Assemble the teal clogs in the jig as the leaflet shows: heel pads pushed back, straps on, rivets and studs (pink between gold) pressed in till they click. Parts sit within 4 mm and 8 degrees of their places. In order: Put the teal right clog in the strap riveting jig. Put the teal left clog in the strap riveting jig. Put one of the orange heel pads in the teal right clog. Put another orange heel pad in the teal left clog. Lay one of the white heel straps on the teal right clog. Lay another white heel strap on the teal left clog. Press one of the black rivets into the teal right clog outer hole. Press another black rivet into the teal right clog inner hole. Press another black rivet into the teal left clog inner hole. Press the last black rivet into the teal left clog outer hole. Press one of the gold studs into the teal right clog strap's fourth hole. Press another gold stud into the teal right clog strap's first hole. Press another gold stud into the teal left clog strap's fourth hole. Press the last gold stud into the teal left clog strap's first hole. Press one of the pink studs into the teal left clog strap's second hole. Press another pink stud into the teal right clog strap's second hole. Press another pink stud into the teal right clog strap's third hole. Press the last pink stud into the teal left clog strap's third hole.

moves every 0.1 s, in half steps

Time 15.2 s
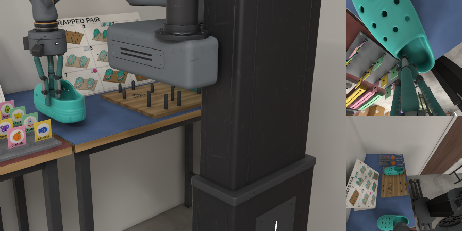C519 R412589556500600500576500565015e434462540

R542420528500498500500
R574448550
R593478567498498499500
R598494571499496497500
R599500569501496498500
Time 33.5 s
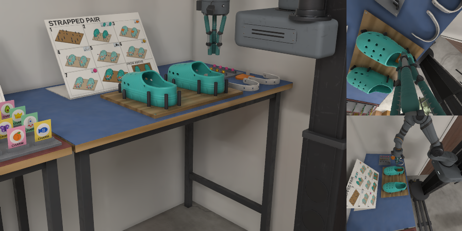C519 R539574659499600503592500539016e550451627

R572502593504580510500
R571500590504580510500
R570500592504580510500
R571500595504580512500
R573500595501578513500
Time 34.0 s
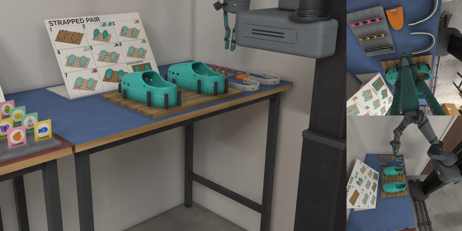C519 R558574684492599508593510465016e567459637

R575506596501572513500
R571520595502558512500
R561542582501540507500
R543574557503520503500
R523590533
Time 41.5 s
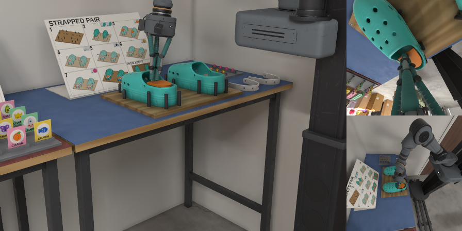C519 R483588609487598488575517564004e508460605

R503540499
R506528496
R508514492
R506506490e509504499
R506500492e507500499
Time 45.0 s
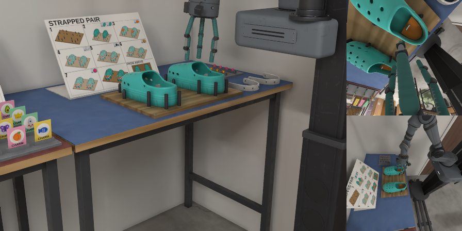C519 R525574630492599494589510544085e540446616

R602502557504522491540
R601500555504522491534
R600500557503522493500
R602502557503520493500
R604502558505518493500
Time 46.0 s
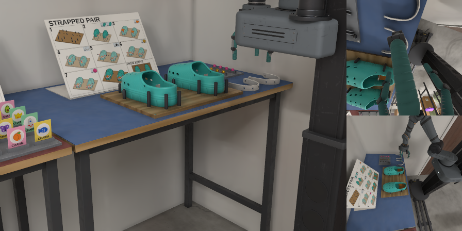C519 R575585658499600499599501516128e575456637

R510576506
R502554501
R498532499503500499500
R498518499
R497508501
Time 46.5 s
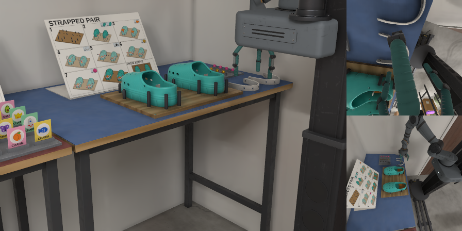C519 R577598659500600499599500516128e576468644

hold
hold
hold
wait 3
R494518498
R491536496503500499500
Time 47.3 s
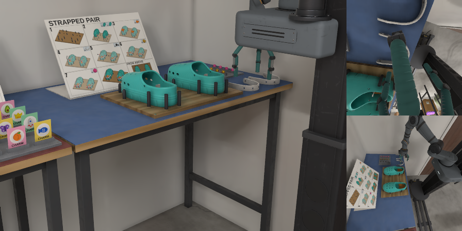C519 R576600659500600500599500516128e576469644

R492544499
R497542501
R502530501
R503518499
R500506500500500500500
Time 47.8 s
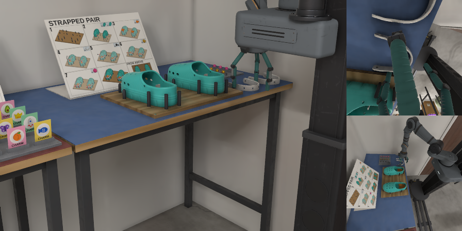C519 R575609659500600501599500516128e575477648

hold
hold
R500500500
R500500500500500500477
hold
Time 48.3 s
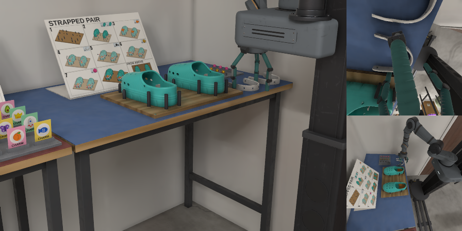C519 R575609659500600500599500516124e575478648

R500498500
hold
R500498500
R500496500
R500494500
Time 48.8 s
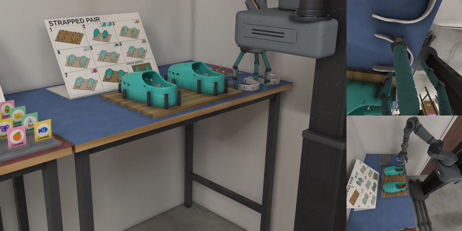C519 R575608659500600501599500516111e574477647

R500480500
R500462500500500500490
R498436499
R495416496
R480408485
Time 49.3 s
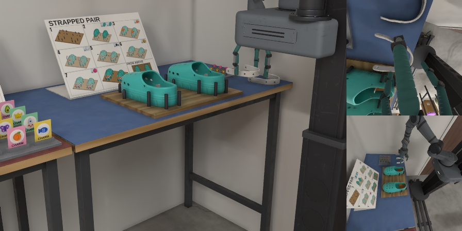C519 R574593658500600501599500516111e574465642

R463414469
R437444452498498499500
R419476440
R412494435497498501500
R412498435497496501500
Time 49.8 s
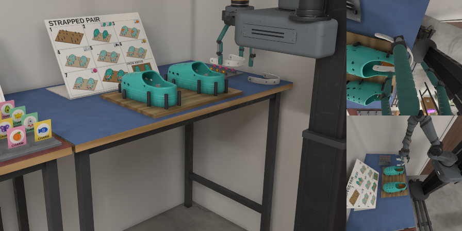C519 R555583644500600501598500517111e560452630

R418500438
R428502444
R447508461
R468514478
R486514492
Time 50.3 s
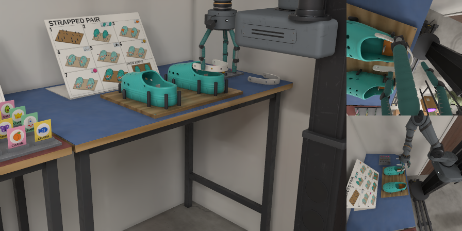C519 R541585633500600500598500518111e544452625

R496512500e490512498
Re497506497
hold
hold
hold
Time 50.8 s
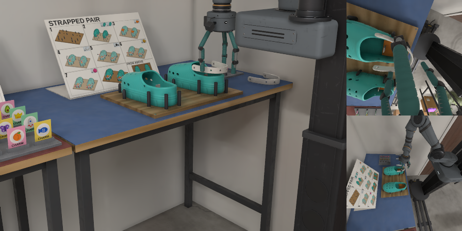C519 R540586633500600500598500518111e543454625

hold
R500500500
hold
hold
R500514500500498500500
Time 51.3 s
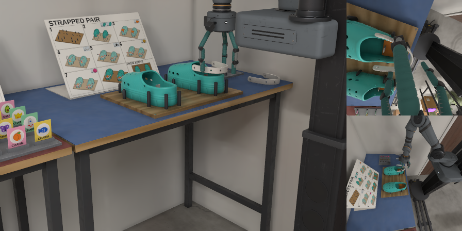C519 R541586633500600500598500519111e543454625

R498526499
R497530501502498501500
R497526503
R497520503
R497512503
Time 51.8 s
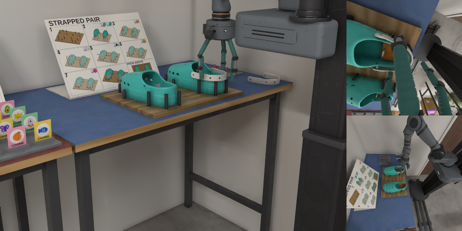C519 R540593633500600501598500520111e541460629

R498506504
R499502502
hold
hold
R500500500500500500517
R500498500
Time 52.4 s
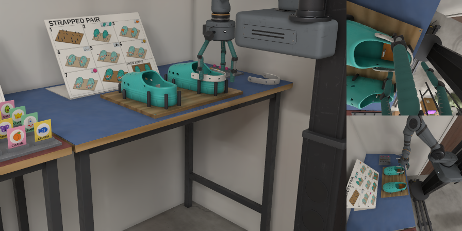C519 R540594634500600501598500520113e541461629

hold
R500494500
R500478500
R500458500
R504430502
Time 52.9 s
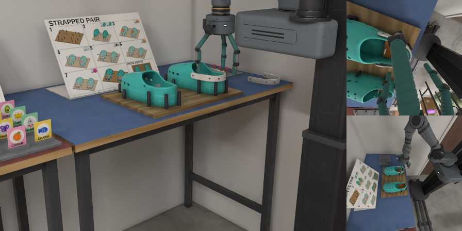C519 R540587634500600501598500520128e542456626

R513414510
R543432533
R574464557
R591488573
R594498576
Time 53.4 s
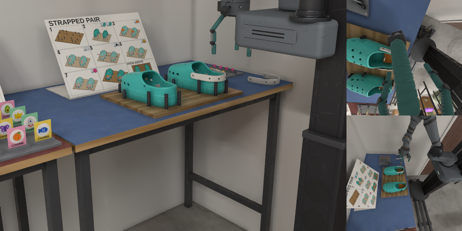C519 R556574646500600501598500520128e557446622

R593502573
R592500571500500500500
R592500571
R595500574
R593502573
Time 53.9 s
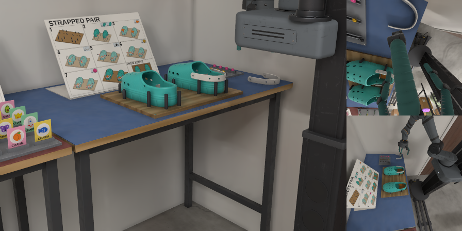C519 R581574666500600500598501520128e577451632

R589506572
R585526568
R575552559
R552576541
R526588522503498499500
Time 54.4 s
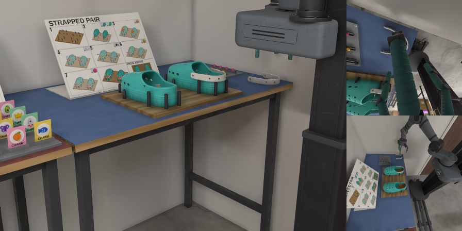C519 R600587681500600499598501520128e592466643

R508576508
R499556502503500499500
R498534499
R498518499
R498508499
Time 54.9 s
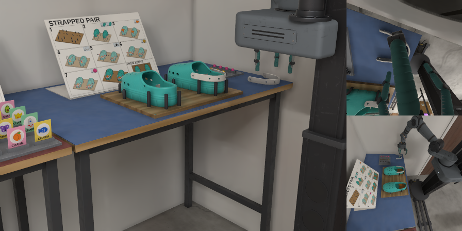C519 R601598681500600500598500521128e594477647

hold
hold
hold
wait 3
R501518503500502500500
R501536503
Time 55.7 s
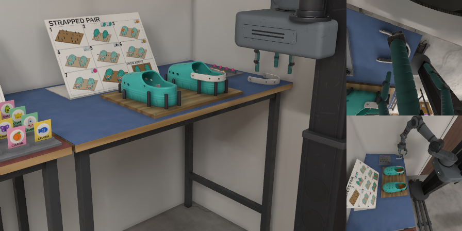C519 R601600681500600500598500520128e594478648

R501544503
R502540505
R502530505502502501500
R501518503
hold
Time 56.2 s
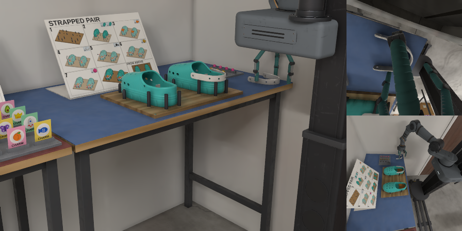C519 R601609682500600500598500519128e594487650

hold
R501500498
hold
R500500500500500500477
hold
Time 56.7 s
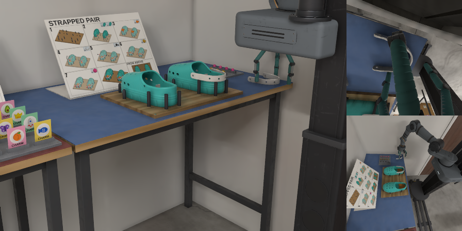C519 R601609682500600500598500519127e595486650

R499498502
R500496500
R500496500
hold
R500494500
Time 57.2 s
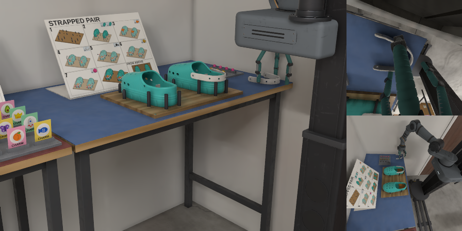C519 R601608682500600500598500519111e594486650

R500476500
R500454500500500500490
R498424499
R492402492
R468402474
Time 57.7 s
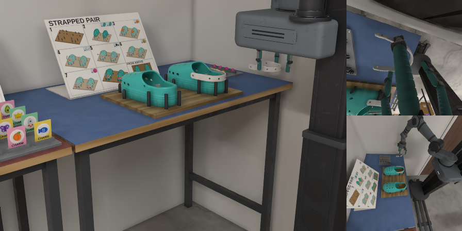C519 R601593682500600501598500519111e593473645

R442422452
R420456432
R407484422
R406498420
R404502419
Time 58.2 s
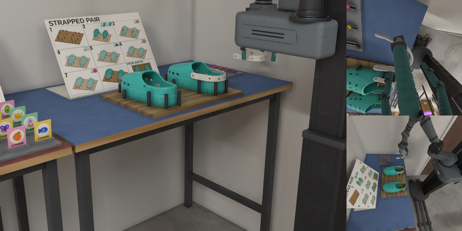C519 R580582664500600501598500519111e578456636

R405502417498500499500
R406500420
R406498420
R406500420
R406500420e413492455
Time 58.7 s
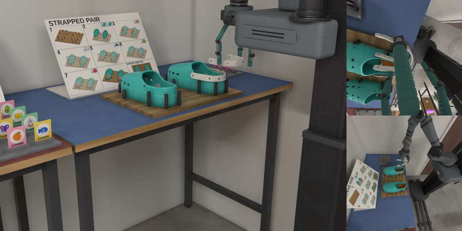C519 R554582643500600501598500519111e556451627

R406500420e407496446
R404500419498500499500e406498435
R404500419
R406500420
R407500420e420504402
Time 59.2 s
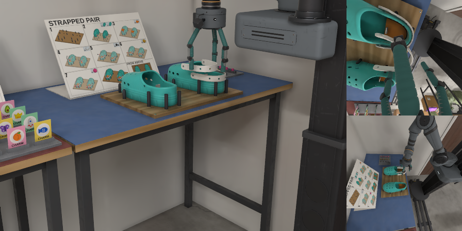C519 R528582620500600501598500518111e532450611

R407500420e426506391
R401498411
R405500415
R414502430
R435508449497500501500
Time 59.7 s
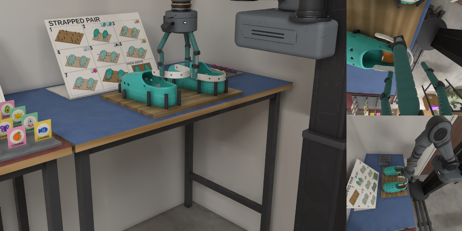C519 R504582600501600501598499519111e512452587

R456514464
R478516480
R492516494
hold
hold
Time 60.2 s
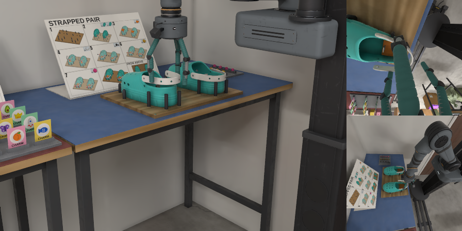C519 R497586595500600500598500519111e507455584

hold
hold
hold
hold
hold
R500514500502500501500
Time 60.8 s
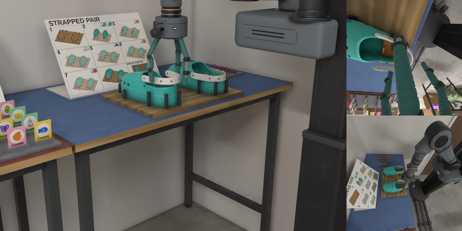C519 R497586595500600500598500519111e507455584

R497526501503500503500
R495530502
R496528505
R496520505
R496512505
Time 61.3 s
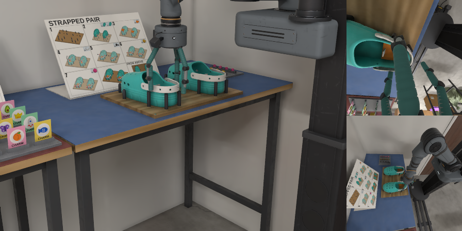C519 R496593596499600501598501519111e505461586

hold
R500502500
hold
hold
R503500499500500500517
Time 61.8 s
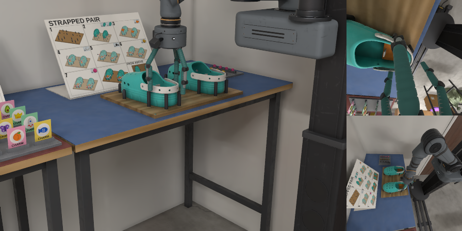C519 R496593596498600501598502519111e505462586

hold
R500498500
R500494500
R500482500
R500464500e505466498
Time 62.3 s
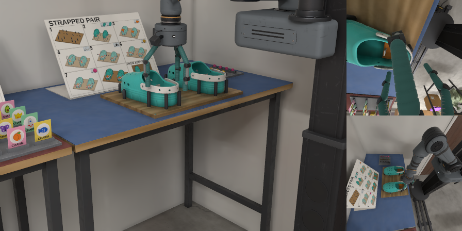C519 R496591596498600501598502519128e506460585

R500444500e518448482
R500432500
R501440498
R500456500
R499474502
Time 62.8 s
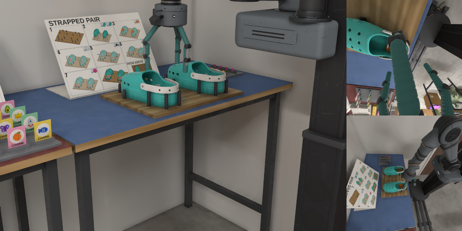C519 R496576596498600501598502519128e512448579

R499484502
hold
hold
hold
R500500500
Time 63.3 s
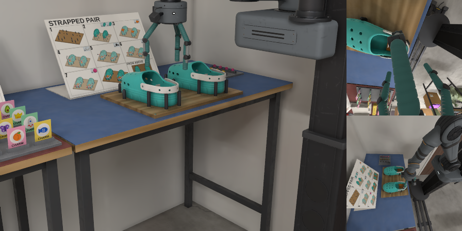C519 R496575596498600501598501519128e513447578

R500498500500500500460
R505488509502498501460
R512478524502494501460
R525484556503490503460
R536494586507484505460
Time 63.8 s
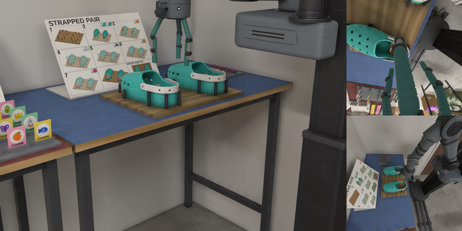C519 R500571604497600503597503524100e516445580

R543500605508480506460
R546500608510476506460
R546500608512472507460
R548500609513470505460
R548500609513470505463
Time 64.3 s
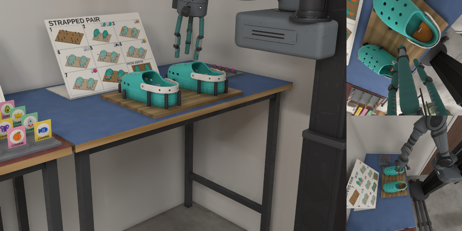C519 R513572633489599511588504548055e529446598

R548498609516468504500
R546498608517466505500
R545498605517466505500
R546498608520466504500
R545498610522466505500
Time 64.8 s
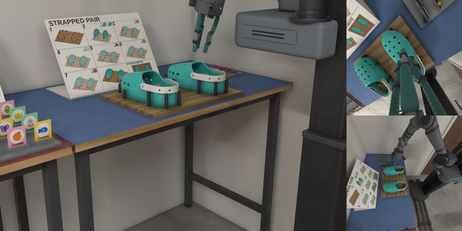C519 R525571663480596521569498572032e542452612

R546498608522468505500
R546496608524470504500
R548496609526470504500
R545502605526472504500
R540522601526476504500
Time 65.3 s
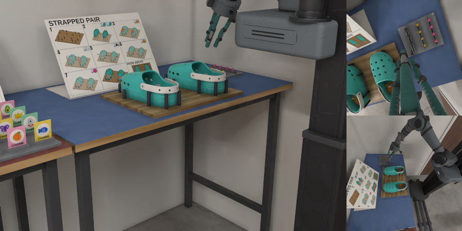C519 R538572691470589534547483586032e555463623

R531544591526480506500
R515572563524484506500
R499586534520488504500
R488576512513492501500
R489556506506498500500
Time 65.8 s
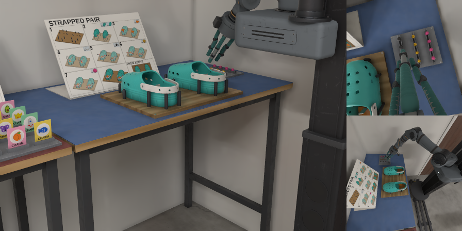C519 R540590704462582542537472588032e562487631

R492536503
R497522501
hold
R498502499
hold
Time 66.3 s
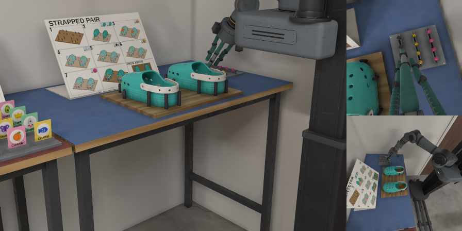C519 R540594704462582543538471588032e561492631

hold
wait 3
R492510503
R486518507
R483522510
R485520511
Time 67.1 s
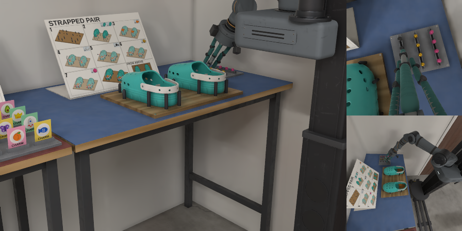C519 R537597705462582543538471588032e560496632

R489516506
R496510505
R497504501
hold
hold
hold
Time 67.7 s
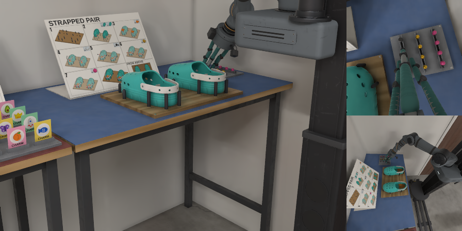C519 R536600706462582543538471588032e559498633

R500500500500500500481
hold
hold
hold
hold
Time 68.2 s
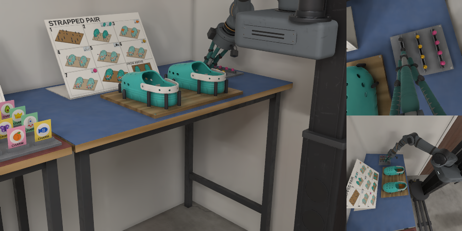C519 R536600706462582543538471588020e559498633

hold
R500488500
R500468500500500500490
R499442502491504505500
R503416503477512519500
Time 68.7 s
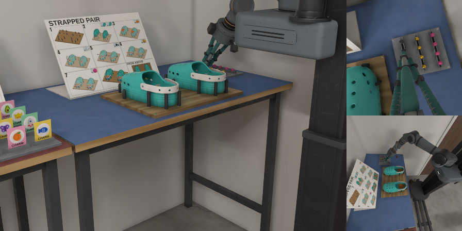C519 R536593706462582543540473588019e559492633

R506404496462522530500
R513408479445530538500
R516428457436534539500
R520456437431536536500
R517480427429536531500
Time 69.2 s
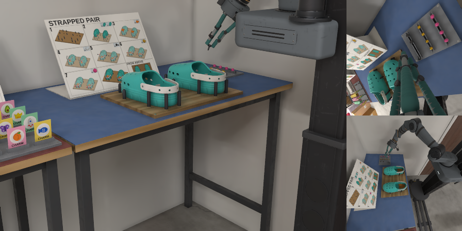C519 R539573698445582516564528572019e572476640

R518496425426534528500
R517506423424532522500
R518508421421532517500
R519514419422530511500
R518524414420526506500
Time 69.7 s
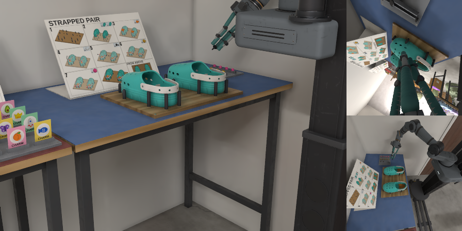C519 R544574678432571482570571513019e585484647

R515546422424522501500
R512570444432518498500
R507578468450512496500
R503568488473508497500
R499548497
